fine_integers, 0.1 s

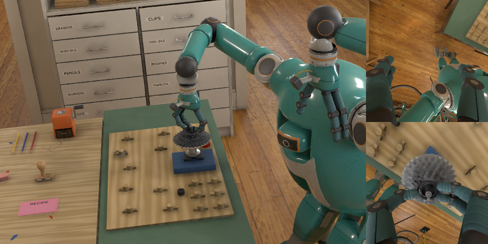R 339 -326 155, 0 1 -100, 37 -93 -1, 33, tips 0 -25 129, 12 25 130, -12 25 131. L 302 320 470, 0 0 -100, 0 -100 0, 126, tips 0 75 145, 12 -74 147, -12 -74 147. Base. Camera 1024 1226 1092, -34 -81 -47, -90 42 -7
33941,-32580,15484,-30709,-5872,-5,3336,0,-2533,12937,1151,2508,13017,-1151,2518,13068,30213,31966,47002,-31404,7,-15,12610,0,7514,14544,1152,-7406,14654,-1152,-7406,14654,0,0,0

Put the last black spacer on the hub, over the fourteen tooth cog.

33893,-32731,15482,-30709,-5863,-6,1860,0,-2077,12745,1151,2083,12870,-1151,2018,12768,30216,31982,47000,-31403,7,-19,12610,0,7514,14544,1152,-7406,14654,-1152,-7406,14654,-5,-16,0
